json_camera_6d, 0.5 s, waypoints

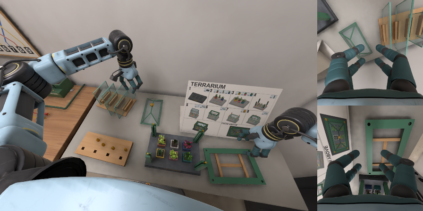R 391 178 509, 0 59 80, -2 80 -59, 46, tips 19 -31 131, 19 31 131, -19 30 131, -19 -30 131. L -135 -93 587, 0 60 80, -82 -46 35, 24, tips 19 20 131, 19 -20 131, -19 -20 131, -19 19 131. Base. Head 15 53. Camera 635, 0 -60 -80
{"right": {"position": [0.391, 0.178, 0.509], "rotation": [1.000, 0.018, -0.012, -0.022, 0.804, -0.594], "gripper": 0.046, "thumb": [0.019, -0.031, 0.131], "index": [0.019, 0.031, 0.131], "middle": [-0.019, 0.030, 0.131], "ring": [-0.019, -0.030, 0.131]}, "left": {"position": [-0.135, -0.093, 0.587], "rotation": [-0.574, 0.655, -0.492, -0.819, -0.456, 0.349], "gripper": 0.024, "thumb": [0.019, 0.020, 0.131], "index": [0.019, -0.020, 0.131], "middle": [-0.019, -0.020, 0.131], "ring": [-0.019, 0.019, 0.131]}, "base": [0.000, 0.000, 0.000], "head": [0.259, 0.925]}

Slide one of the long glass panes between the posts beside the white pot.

{"right": {"position": [0.394, 0.180, 0.508], "rotation": [1.000, 0.020, -0.010, -0.022, 0.806, -0.592], "gripper": 0.045, "thumb": [0.019, -0.031, 0.131], "index": [0.019, 0.031, 0.131], "middle": [-0.019, 0.030, 0.131], "ring": [-0.019, -0.030, 0.131]}, "left": {"position": [-0.132, -0.091, 0.583], "rotation": [-0.571, 0.657, -0.491, -0.821, -0.456, 0.344], "gripper": 0.024, "thumb": [0.019, 0.020, 0.131], "index": [0.019, -0.020, 0.131], "middle": [-0.019, -0.019, 0.131], "ring": [-0.019, 0.019, 0.131]}, "base": [0.006, 0.008, 0.000], "head": [0.259, 0.925]}
